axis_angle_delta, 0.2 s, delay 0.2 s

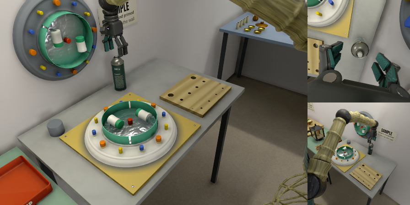R 875 -582 198, -1 1 -100, 80 -60 -2, 90. Base. Camera 577 494 691, 9 -80 -59, -100 -9 -3

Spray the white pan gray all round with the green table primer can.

position: 0.2 -0.5 -0.3; rotation: -0.34 -0.26 -0.90 1.5
base: 0.0 0.0 0.0
